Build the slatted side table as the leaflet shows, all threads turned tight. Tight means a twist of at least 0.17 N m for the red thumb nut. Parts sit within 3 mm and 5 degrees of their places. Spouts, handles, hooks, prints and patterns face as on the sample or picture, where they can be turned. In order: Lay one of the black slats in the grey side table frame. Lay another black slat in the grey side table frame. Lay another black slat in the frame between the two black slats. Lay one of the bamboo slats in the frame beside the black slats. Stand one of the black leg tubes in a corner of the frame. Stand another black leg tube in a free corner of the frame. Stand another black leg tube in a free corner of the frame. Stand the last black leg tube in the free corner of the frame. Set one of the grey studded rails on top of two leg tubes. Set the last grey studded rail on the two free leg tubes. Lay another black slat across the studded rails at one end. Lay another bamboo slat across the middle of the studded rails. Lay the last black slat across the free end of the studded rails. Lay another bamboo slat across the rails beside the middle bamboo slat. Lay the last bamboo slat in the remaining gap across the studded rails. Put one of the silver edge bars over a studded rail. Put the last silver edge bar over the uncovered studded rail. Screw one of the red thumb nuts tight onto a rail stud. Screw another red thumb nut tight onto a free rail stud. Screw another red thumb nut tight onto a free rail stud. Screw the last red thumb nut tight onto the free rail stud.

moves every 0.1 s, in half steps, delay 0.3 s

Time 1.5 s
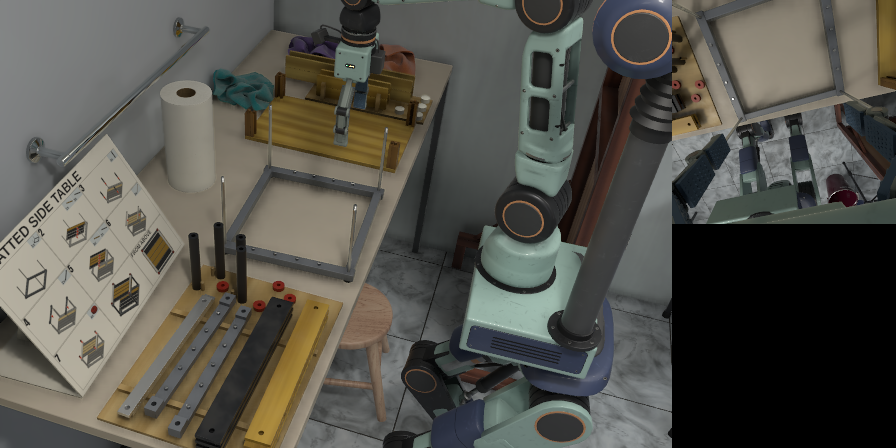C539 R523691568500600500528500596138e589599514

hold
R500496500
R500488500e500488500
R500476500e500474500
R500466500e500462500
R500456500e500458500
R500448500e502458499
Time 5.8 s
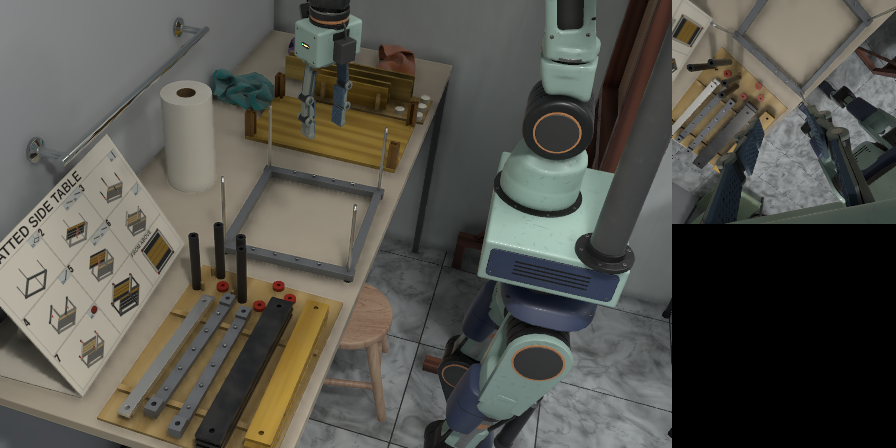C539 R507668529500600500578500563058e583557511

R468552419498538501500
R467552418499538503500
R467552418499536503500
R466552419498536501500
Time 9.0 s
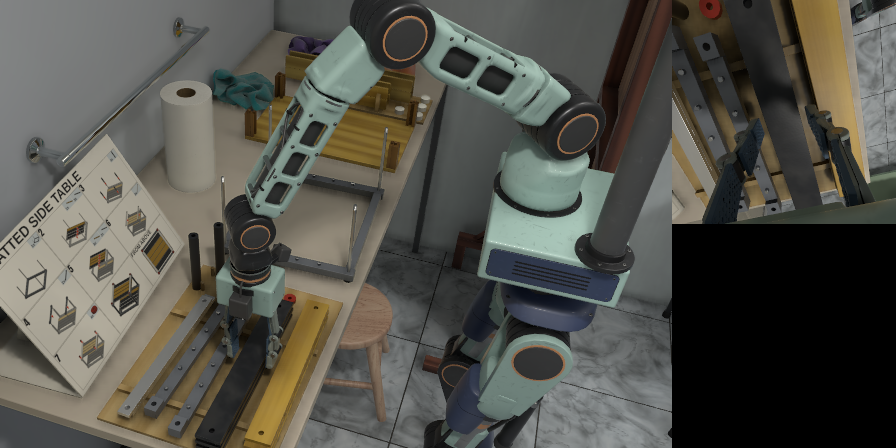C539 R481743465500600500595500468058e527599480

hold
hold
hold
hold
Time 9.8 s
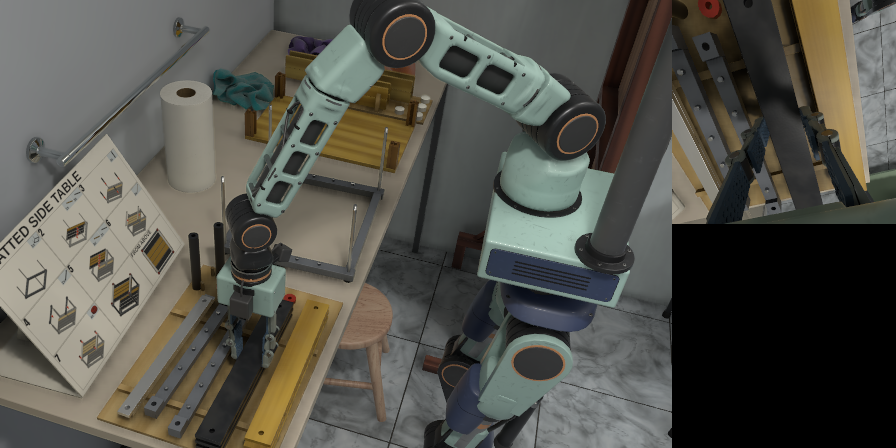C539 R481743465500600500595500468043e527599480

hold
hold
hold
R500490500
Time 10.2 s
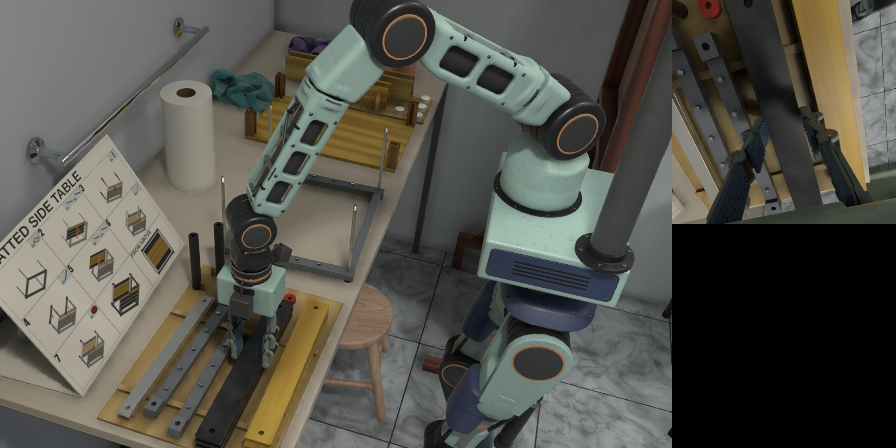C539 R481743465500600500595500468042e527599480

R501480502
R504470512
R509468525
R517476548500498500500
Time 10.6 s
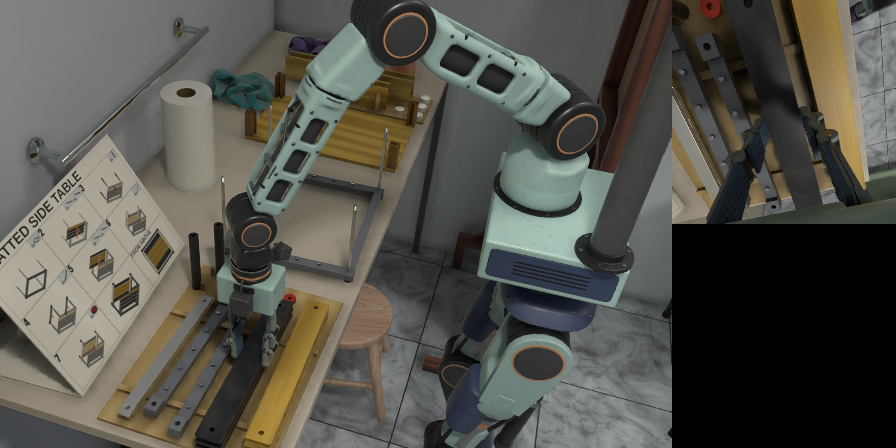C539 R481742465500600500595500468042e527599480

R526492570
R532498585
R533498591502498499500
R535500595
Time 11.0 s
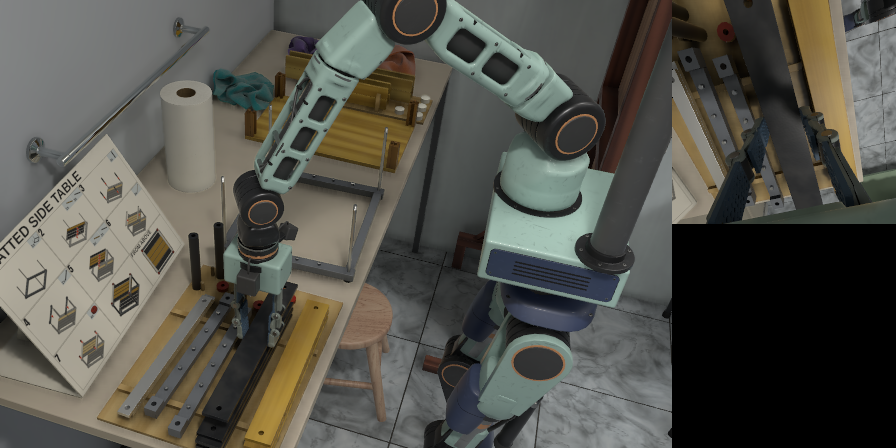C539 R484736473499600500595501469042e530593484

R535500595
R536500597e506486571
R536498597e508488575
R535498595499498498500e511490567
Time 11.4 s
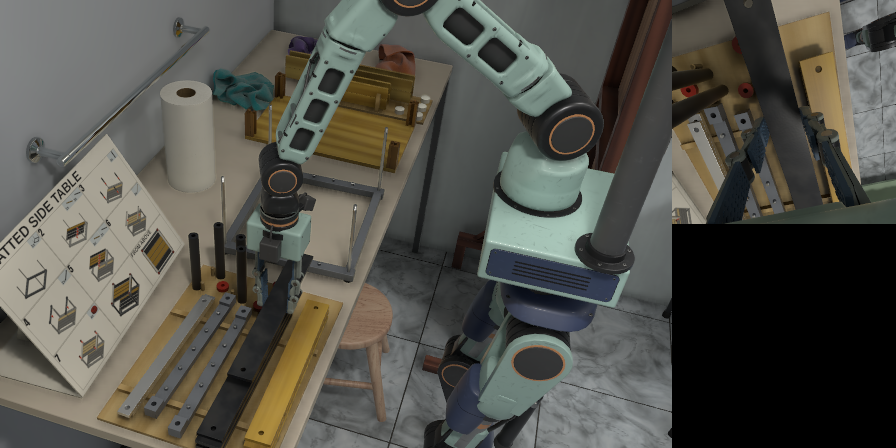C539 R492736494499600500595501470042e531588496

R533498596e513492566
R536500597502498499500e515494567
R535500595e520496567
R535500595e522496567
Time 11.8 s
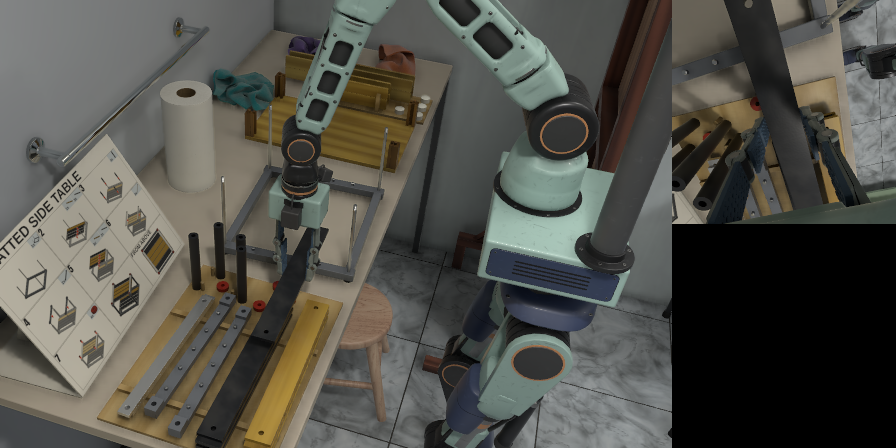C539 R500736515500600500596500471042e533585512

R536498597e524498566
R535498595500498500500e528500565
R533500596
R534500597
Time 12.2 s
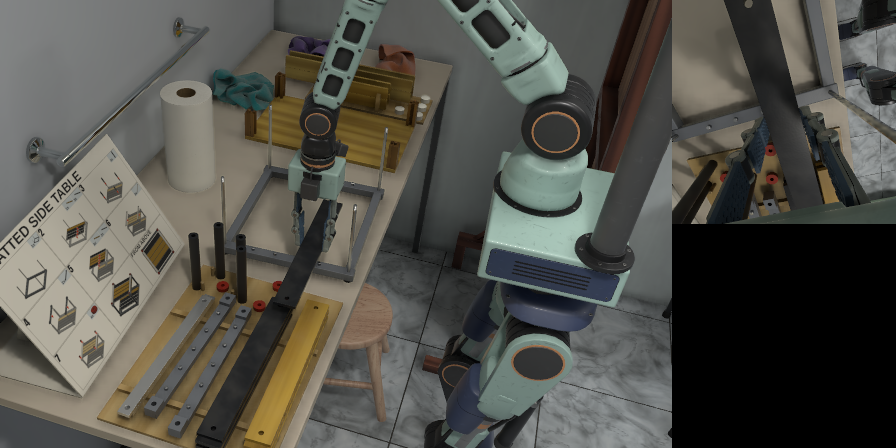C539 R508736536500600500596500471042e538584527

R535500595502498499500
R532504589
R527510576
R519528553
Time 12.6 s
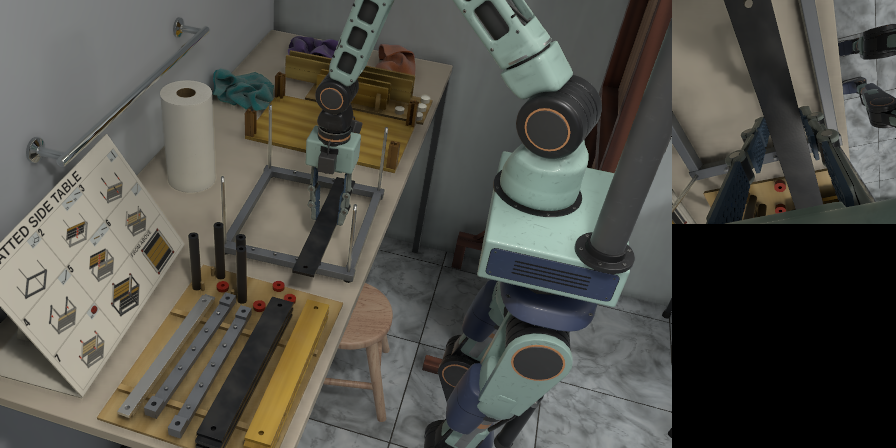C539 R516736558500600500596500473042e545584542

R510544527
R502542512
R500526504
R502512499
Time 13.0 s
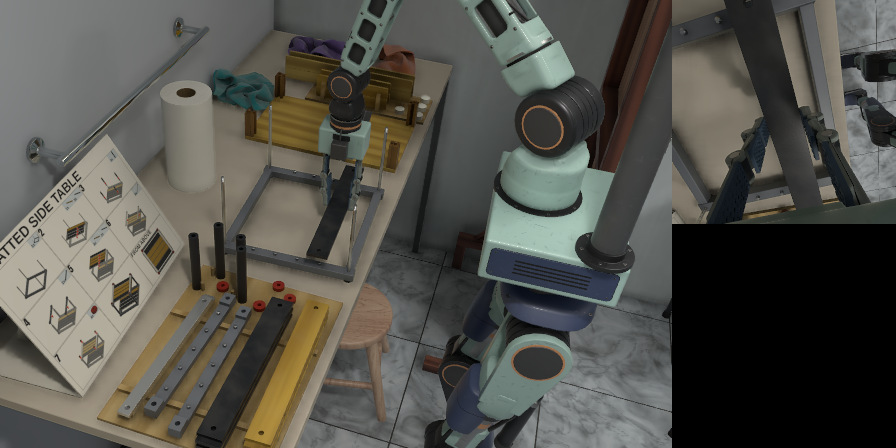C539 R521740572501600500596499473042e550588553

R499502498
hold
hold
R499504498498500501500
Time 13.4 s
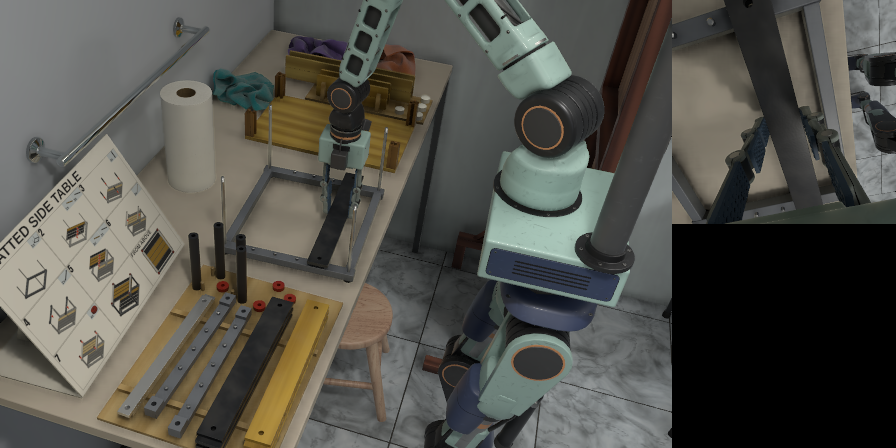C539 R522746573501600501596500473042e546593556

R499508498
R500508500
R500508500
R502508499
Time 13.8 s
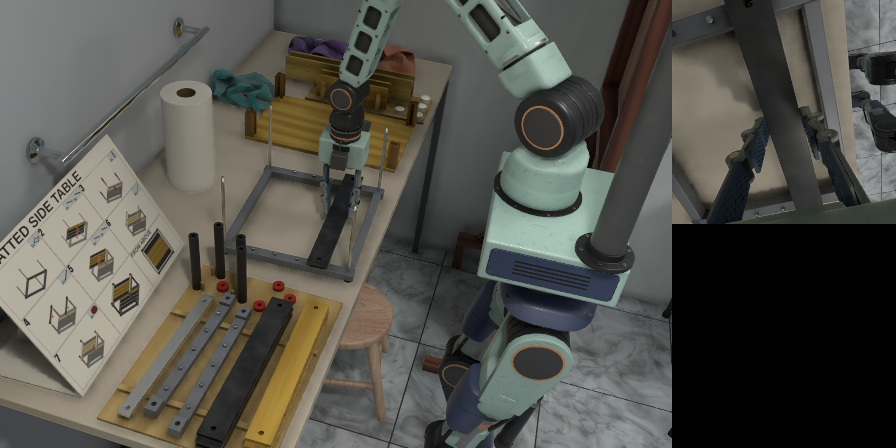C539 R521746573500600500596500473042e546593556

R499510498
hold
hold
hold
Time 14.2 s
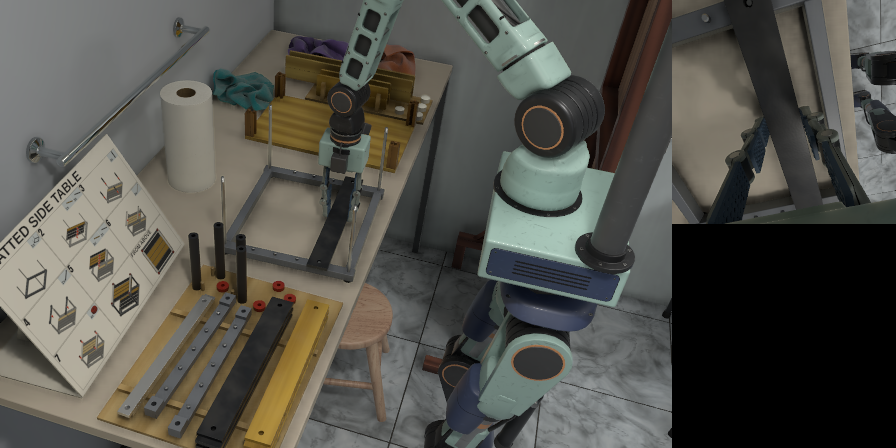C539 R522748573500600500596500473042e546595557

R500500500500500500511
hold
hold
hold
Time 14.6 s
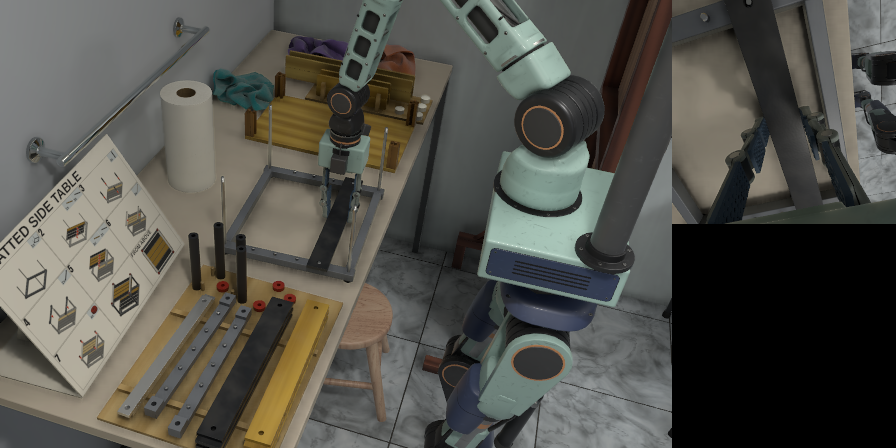C539 R521748573500600500596500473042e545595557

hold
hold
R500490500500500500504
R501480497
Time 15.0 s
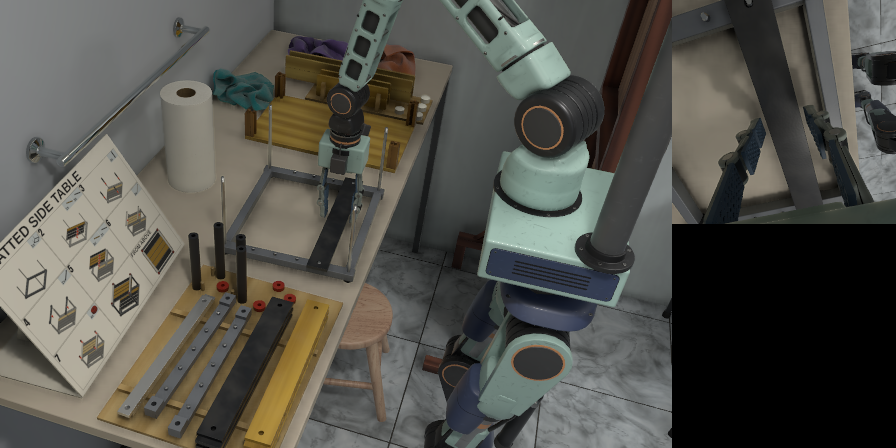C539 R521748573500600500596500473054e545595557

R495470487
R490466473
R482474449
R472486427
